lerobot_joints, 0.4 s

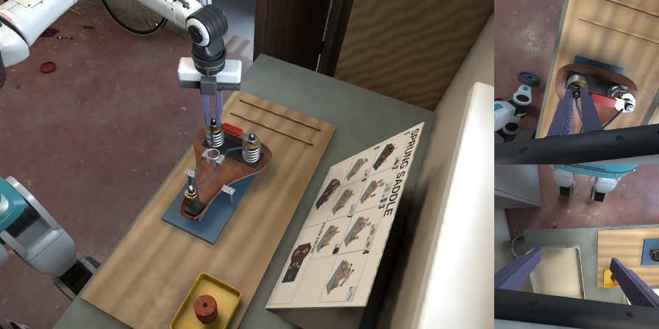R joints 130 14 -91 94 -51 96 -98, 342 -7 389, 0 0 -100, 0 100 0, 128. L joints 59 104 -64 102 97 -85 -55, 304 566 163, 0 -1 -100, 82 57 0, 14. Torso joints 383. Base. Camera 746 100 870, -34 47 -81, 79 61 2
{"right_j1.pos": 129.9, "right_j2.pos": 14.3, "right_j3.pos": -90.6, "right_j4.pos": 94.1, "right_j5.pos": -50.6, "right_j6.pos": 96.0, "right_j7.pos": -98.2, "right_grip.pos": 100, "left_j1.pos": 59.4, "left_j2.pos": 104.2, "left_j3.pos": -63.7, "left_j4.pos": 102.5, "left_j5.pos": 96.6, "left_j6.pos": -84.9, "left_j7.pos": -55.5, "left_grip.pos": 11, "t1.pos": 383.4, "forward.pos": 0.0, "left.pos": 0.0, "turn_left.pos": 0.0}

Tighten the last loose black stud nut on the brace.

{"right_j1.pos": 129.8, "right_j2.pos": 14.2, "right_j3.pos": -90.8, "right_j4.pos": 94.4, "right_j5.pos": -50.7, "right_j6.pos": 95.7, "right_j7.pos": -98.1, "right_grip.pos": 100, "left_j1.pos": 64.4, "left_j2.pos": 103.8, "left_j3.pos": -68.1, "left_j4.pos": 102.6, "left_j5.pos": 95.2, "left_j6.pos": -85.7, "left_j7.pos": -98.2, "left_grip.pos": 0, "t1.pos": 385.8, "forward.pos": -0.2, "left.pos": 0.0, "turn_left.pos": 0.0}
